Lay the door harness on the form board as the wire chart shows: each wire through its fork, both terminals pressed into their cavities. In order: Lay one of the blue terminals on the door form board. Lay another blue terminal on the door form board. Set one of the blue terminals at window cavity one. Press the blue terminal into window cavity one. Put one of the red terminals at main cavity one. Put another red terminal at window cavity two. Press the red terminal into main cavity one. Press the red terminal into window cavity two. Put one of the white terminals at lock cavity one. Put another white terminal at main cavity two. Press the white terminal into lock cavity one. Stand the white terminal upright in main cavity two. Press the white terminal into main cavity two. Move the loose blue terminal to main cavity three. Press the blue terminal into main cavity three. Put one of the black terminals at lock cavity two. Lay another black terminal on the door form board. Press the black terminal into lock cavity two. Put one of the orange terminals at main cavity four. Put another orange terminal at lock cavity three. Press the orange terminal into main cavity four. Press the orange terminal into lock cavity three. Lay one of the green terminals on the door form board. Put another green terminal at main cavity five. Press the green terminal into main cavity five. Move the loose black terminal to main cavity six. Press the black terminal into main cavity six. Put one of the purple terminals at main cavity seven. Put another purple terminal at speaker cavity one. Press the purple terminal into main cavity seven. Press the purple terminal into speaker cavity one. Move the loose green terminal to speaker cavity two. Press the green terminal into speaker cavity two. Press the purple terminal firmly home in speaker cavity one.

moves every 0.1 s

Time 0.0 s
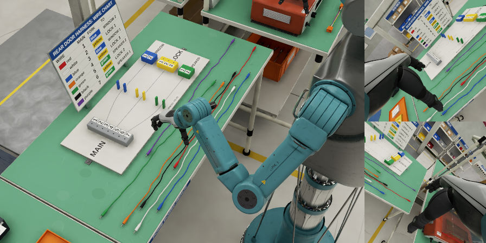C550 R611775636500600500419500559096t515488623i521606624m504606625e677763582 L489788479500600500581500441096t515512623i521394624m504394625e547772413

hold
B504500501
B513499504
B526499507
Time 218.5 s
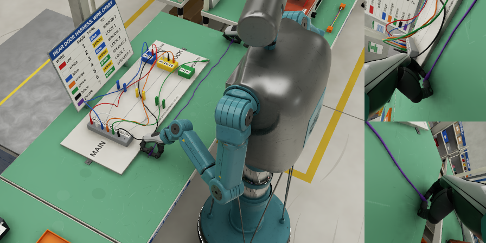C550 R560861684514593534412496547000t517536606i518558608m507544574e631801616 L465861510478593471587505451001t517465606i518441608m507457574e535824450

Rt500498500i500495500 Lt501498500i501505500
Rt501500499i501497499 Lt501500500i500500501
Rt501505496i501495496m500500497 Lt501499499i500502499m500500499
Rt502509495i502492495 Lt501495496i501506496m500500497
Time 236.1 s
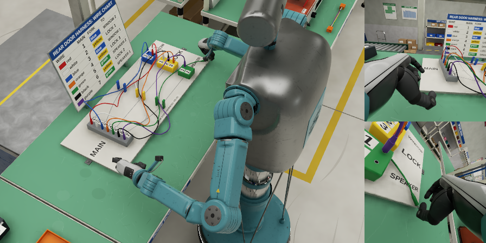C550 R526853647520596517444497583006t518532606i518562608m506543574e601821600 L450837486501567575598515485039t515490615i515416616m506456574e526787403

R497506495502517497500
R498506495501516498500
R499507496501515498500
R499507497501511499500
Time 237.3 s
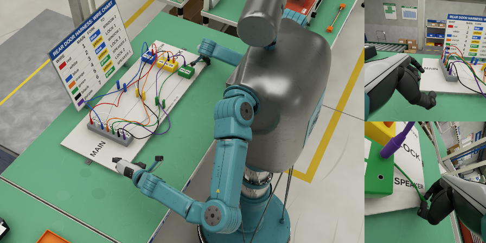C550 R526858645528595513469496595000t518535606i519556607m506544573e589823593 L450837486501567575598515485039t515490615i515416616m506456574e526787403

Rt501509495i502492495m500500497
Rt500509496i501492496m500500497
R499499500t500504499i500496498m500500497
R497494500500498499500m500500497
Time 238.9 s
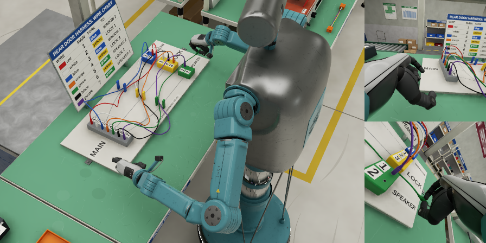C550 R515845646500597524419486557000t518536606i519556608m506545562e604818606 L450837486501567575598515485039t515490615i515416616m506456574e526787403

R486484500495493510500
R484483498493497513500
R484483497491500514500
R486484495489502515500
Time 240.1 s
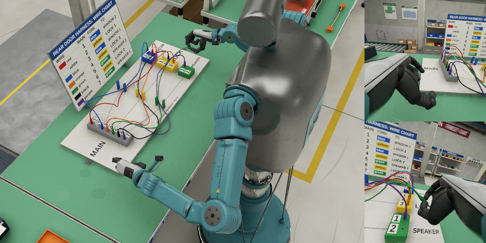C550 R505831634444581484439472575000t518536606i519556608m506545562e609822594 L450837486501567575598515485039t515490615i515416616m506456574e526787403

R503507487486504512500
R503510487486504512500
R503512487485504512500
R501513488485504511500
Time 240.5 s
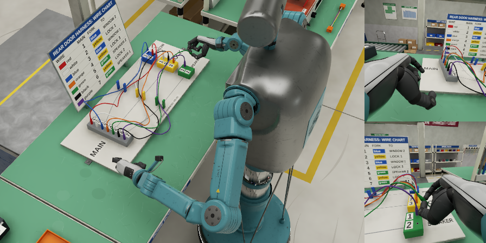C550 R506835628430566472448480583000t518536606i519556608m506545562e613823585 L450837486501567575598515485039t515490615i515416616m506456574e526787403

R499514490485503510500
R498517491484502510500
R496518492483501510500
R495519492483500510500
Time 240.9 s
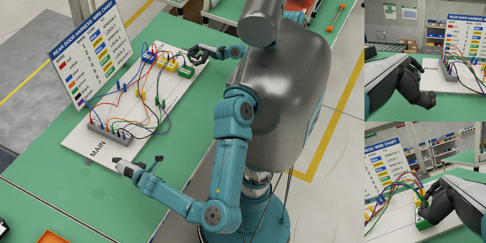C550 R504841623421547461453493588000t518536606i519556608m506545562e615823583 L450837486501567575598515485039t515490615i515416616m506456574e526787403

R494517494485500509500
R497511497491501505500
R499504499
hold
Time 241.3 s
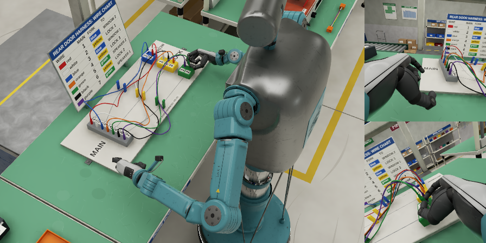C550 R503845622418537457454500589000t518536606i519556608m506545562e617822586 L450837486501567575598515485039t515490615i515416616m506456574e526787403

hold
hold
R499501500
R498502499
R499504499
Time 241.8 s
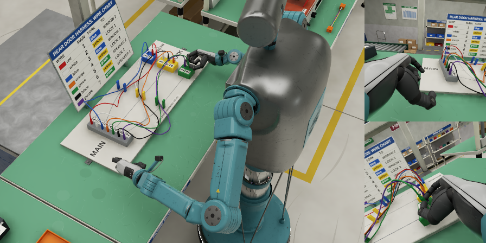C550 R502845622418537457454500589000t518536606i519556608m506545562e616822586 L450837486501567575598515485039t515490615i515416616m506456574e526787403

R500504499500500501500
R501503500499499504500
R502502501497499508500e510491524
R503503503495500509500
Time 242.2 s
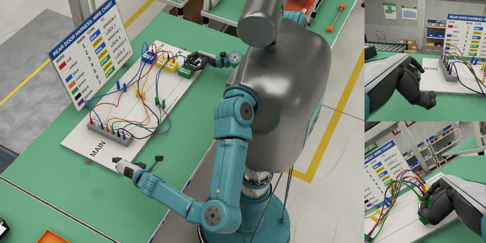C550 R503846622416529455453499588000t518536606i519556608m506545562e619820592 L450837486501567575598515485039t515490615i515416616m506456574e526787403

R503502503495501509500
R502501501497500507500t501505498i501494498
R501502500499500504500t501507497i501493497
Rt501506497
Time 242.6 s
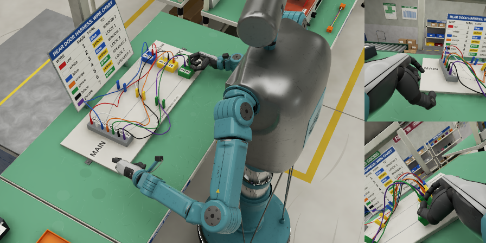C550 R503846622413521455453498588000t519536606i519555608m506545562e616822586 L450837486501567575598515485039t515490615i515416616m506456574e526787403

R500501500
Rt500508496i501493495
Rt500509496i501492495
Rt501510495i502491494
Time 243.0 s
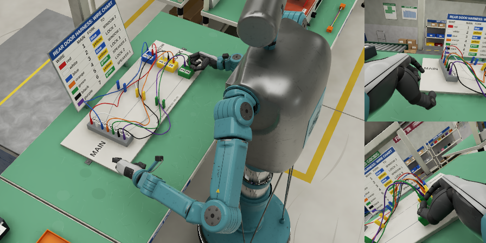C550 R503846622413521455453498588000t519536606i519555608m506545562e615822586 L450837486501567575598515485039t515490615i515416616m506456574e526787403

R500502500t501514492i503487491m500500501
R501504499t501518489i503484488
R501505500t501515492i502486491
R501506499t501516490i503484490
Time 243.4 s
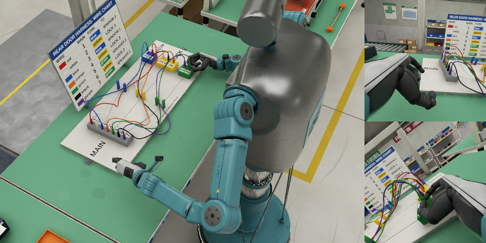C550 R503847622413521455453498588000t519536606i519555608m506545563e615822585 L450837486501567575598515485039t515490615i515416616m506456574e526787403

R501505500t502518489i504483488
Rt501519488i504482487
Rm500500499
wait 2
R501502500t500511494i502488493
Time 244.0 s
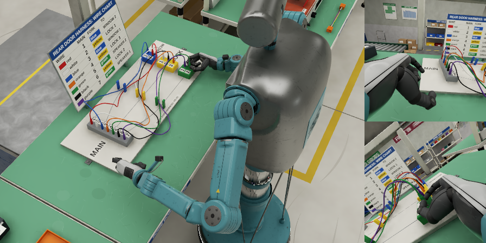C550 R503848622413521455453498588000t520537606i519555608m506545562e614823584 L450837486501567575598515485039t515490615i515416616m506456574e526787403

Rt500502499i500498499
R501500500t500499500i500501500m500500501
R501499500500500499500t500498500
R499496500501500497500t500498500i500502500e511493518
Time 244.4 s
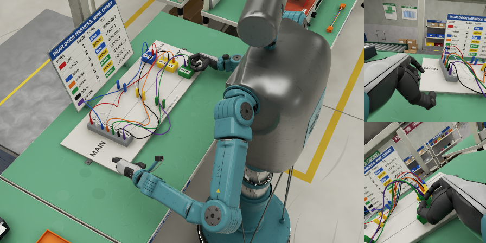C550 R504848622413521455453498588000t520535606i519556608m506545563e615822585 L450837486501567575598515485039t515490615i515416616m506456574e526787403

R499494500502500493500t500497501i500502500e517487533
R499491499503500493500t500496500i499504500e518484538
R498487497503499495500e507495512
R498490499503500495500t499499499i499503499m500499503e495507482
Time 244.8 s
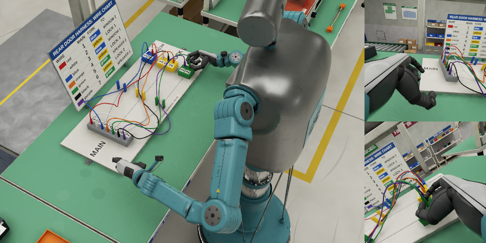C550 R503844622416530455453499588006t520531606i518560608m506545563e621818596 L450837486501567575598515485039t515490615i515416616m506456574e526787403

R500497501t498501500m500499507e493508479
R501500501500501498500i500501500m500498507e497503492
R501501501500500499500m500500506e500500499
Rm500500504
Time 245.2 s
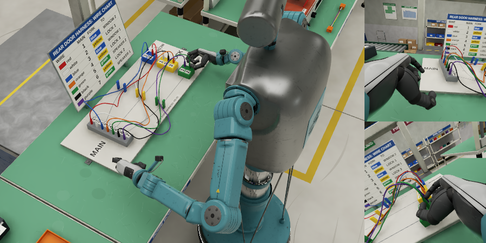C550 R503844622417534456453499589006t518532606i518562608m506543571e619820590 L450837486501567575598515485039t515490615i515416616m506456574e526787403

Rm500501503
Rt499501500i500499500m500500502
Rt499505500i500495500
R500500501
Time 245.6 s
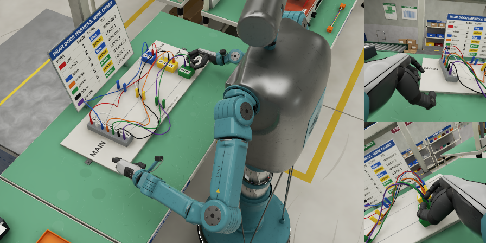C550 R503844622417534456453499588004t518533606i518560608m506543574e619820590 L450837486501567575598515485039t515490615i515416616m506456574e526787403

Ri501495500
Rt500497500i501495500
R500501500i501495500
R500503499t501503497i501495497
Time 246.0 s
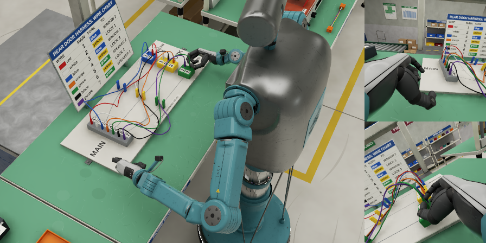C550 R503844622417534457453499588001t517533607i519555609m506543574e619820591 L450837486501567575598515485039t515490615i515416616m506456574e526787403

R500505498t502513493i502491493m500500497
R500508498t502520488i503486488
R500510498i502485488m500500497
R500511499t501519490i501484489m500500497
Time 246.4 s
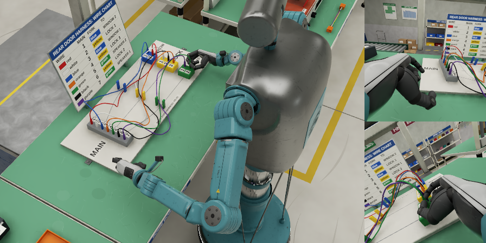C550 R503845622416534457454499589000t519537604i520554607m507543571e619820592 L450837486501567575598515485039t515490615i515416616m506456574e526787403

R501511498m500500497
Rm500500497
Rm500500497
hold
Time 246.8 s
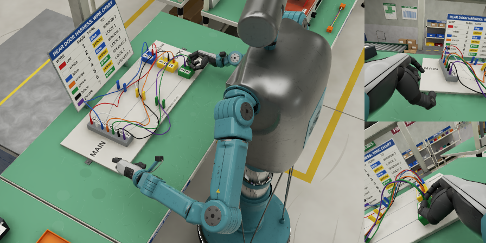C550 R503846622416534457454498589000t519537605i519554607m507543567e619819592 L450837486501567575598515485039t515490615i515416616m506456574e526787403

Ri504483488m500500497
Rt501512494i502488493m500500499
R501506499t500503499i500497499m500500501
R500504499t500499500i500501500
R500502499t500499500i500501500
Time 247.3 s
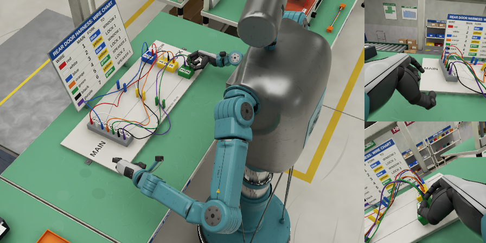C550 R503846622417534457454499589000t519536605i519555607m507543566e619819592 L450837486501567575598515485039t515490615i515416616m506456574e526787403

R503499501500499499500t500498501i500502500
R513493507503498497500t500497502i500502500
R525488513506497496500t500496501i500503499
R533486517509495494500t499498500i499505500m500500502
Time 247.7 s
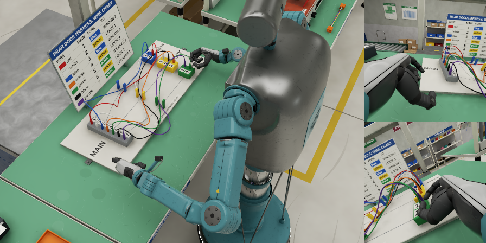C550 R508844625419539456451497587003t519533606i519558607m507543567e624817594 L450837486501567575598515485039t515490615i515416616m506456574e526787403

R536487518511493492500t499498499i499505500m500500505
R537488519512493491500t498494500i498509500m500500506
R539489519513493490500t498488500i498512500
R540490519514492490500t498485504i498516502m500500503e530461523
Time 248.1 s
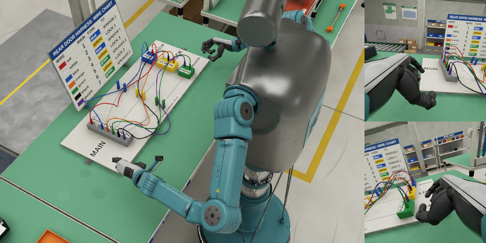C550 R525839633429557457442489581015t517526606i517568607m507543572e638804605 L450837486501567575598515485039t515490615i515416616m506456574e526787403

R534491516512492491500t497485510i498514508e524464519
R519495509507496495500t498490507i499509507e513479511
Rt498494504i499506506e504493504
R500500500500500500500t500497501i500503502
